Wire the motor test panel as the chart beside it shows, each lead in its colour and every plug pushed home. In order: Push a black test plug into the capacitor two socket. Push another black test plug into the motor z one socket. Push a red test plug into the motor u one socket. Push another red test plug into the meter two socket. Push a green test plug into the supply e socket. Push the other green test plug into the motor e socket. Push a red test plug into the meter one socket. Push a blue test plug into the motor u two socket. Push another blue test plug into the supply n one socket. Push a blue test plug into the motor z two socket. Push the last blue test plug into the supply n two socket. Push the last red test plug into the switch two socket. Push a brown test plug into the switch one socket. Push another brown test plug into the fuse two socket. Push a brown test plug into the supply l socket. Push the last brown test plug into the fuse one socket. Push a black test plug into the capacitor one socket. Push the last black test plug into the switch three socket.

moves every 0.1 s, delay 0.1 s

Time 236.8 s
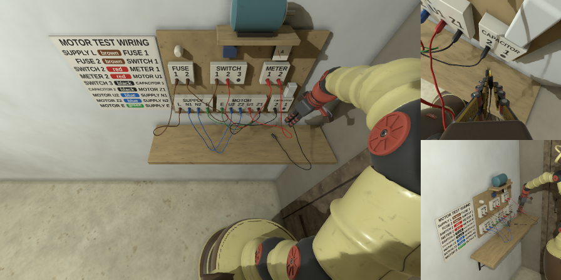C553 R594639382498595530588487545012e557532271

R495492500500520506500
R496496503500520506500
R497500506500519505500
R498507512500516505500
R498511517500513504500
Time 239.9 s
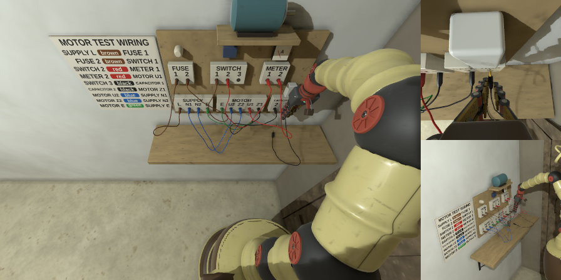C554 R592642394499596529600501502012e560535282

R500490504
R500494505
R500496506
R500497507
R500497509
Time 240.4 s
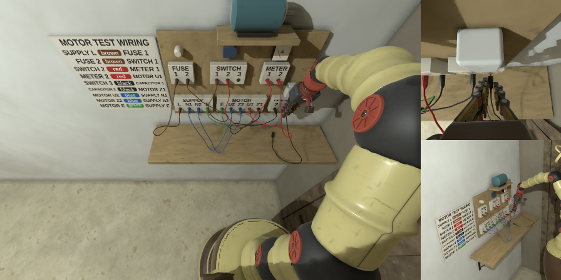C553 R592640395499596529600500502012e560535283

R500497511
R500497511
R500497509
R500497507
R500498504
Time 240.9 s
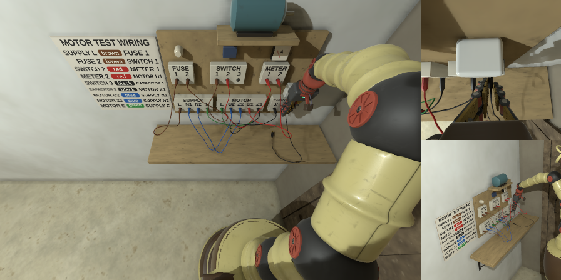C553 R592640398499596528600501502012e560536287

R500498502
R500498501
hold
hold
R500498501502500500514
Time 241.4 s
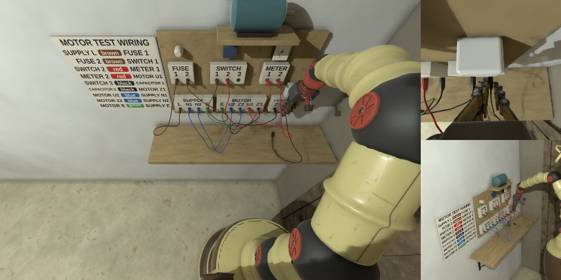C553 R592640397499596529600500502012e560536284

R500498501502500500509
hold
hold
hold
hold
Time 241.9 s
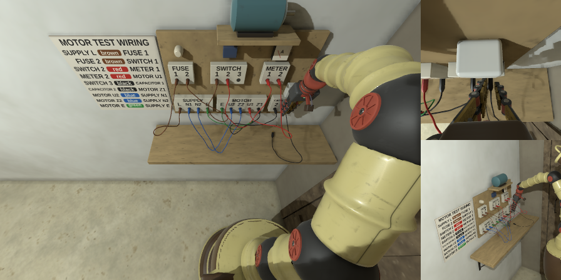C554 R592639397499595531600500502021e560536283

R499495496
R500488492
R505481486499501502504
R514477480498502505500
R526488477497503507500
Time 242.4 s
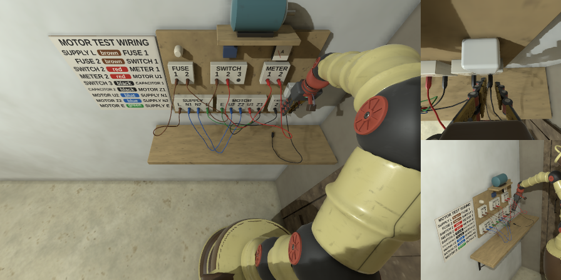C554 R593635393498595530600502501021e560534279

R534509476496504509500
R537529476495504509500
R536536475496504508500
R533537473497503506500
R531538470497503505500
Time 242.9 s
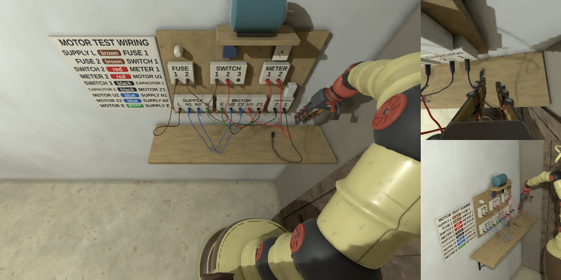C554 R610644381485596525598517494025e570537282

R528540471496503505500
R526542473496503506500
R515541482496503507500
R499537495495505509500
R480525511494505509500
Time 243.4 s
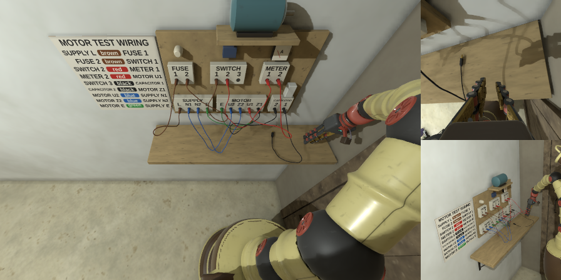C553 R622666370474595520595528487025e582545290

R465510525494504508500
R457496532496503506500
R454489534497502505500
R457490532498502505500
R460496528498502505500
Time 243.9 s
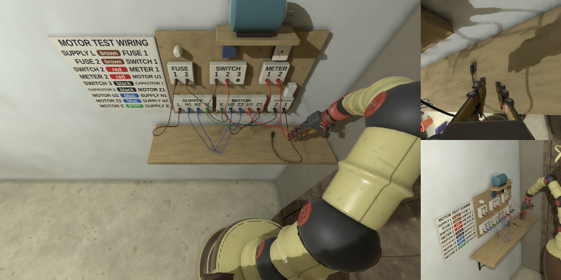C554 R603669384464592513590538479025e580549300

R469504519498502504500
R481509509499501503500
R492508501500501502500
hold
hold
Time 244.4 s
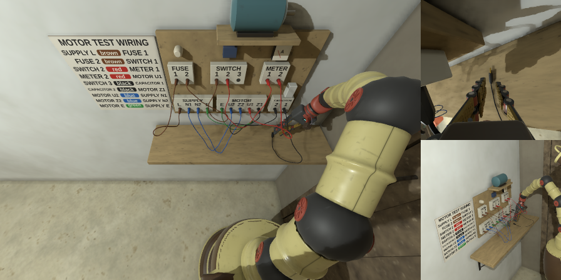C554 R593672390459591511587542475025e578551305

hold
hold
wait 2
R498499500
hold
hold
